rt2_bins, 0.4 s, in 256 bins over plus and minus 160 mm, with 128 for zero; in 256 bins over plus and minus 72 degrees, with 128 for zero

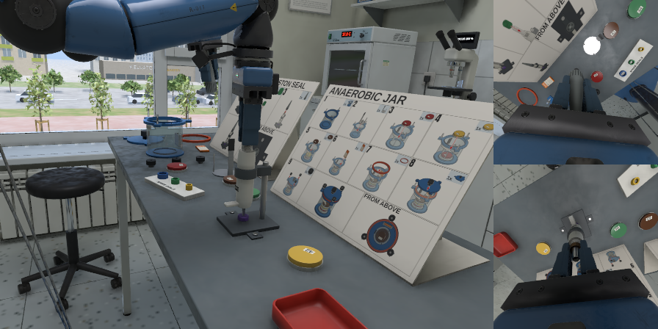R 562 -86 176, 0 0 -100, 0 100 0, 19. L 547 314 264, 17 3 -98, -68 -72 -14, 25. Base. Camera 402 -701 304, 24 93 -27, 97 -24 5

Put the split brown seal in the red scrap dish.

0 128 128 140 128 128 128 255 128 128 128 128 128 128 254 128 128 128
